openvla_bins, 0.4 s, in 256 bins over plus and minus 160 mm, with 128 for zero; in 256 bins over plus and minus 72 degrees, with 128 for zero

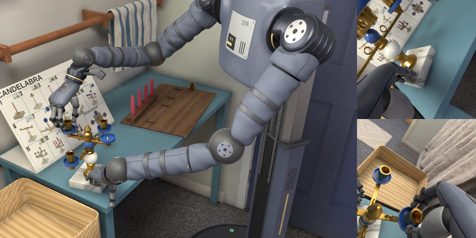R -368 12 1298, -2 87 50, -61 39 -69, 32, tips 14 23 124, 24 70 125, 6 71 125, -10 40 65, -22 39 57. L -241 239 1282, -19 81 56, 48 57 -66, 96, tips 15 12 123, 21 -106 124, 4 -107 125, -13 -107 122, -28 -104 102. Base. Camera 882, 3 -87 -49

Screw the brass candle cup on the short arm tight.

128 128 129 131 58 89 86 128 128 128 128 128 128 128 128 128 128 128 129 128 128 129 128 128 128 128 128 128 255 128 128 128 128 128 128 128 128 128 128 128 128 128 128 128 128 128 128
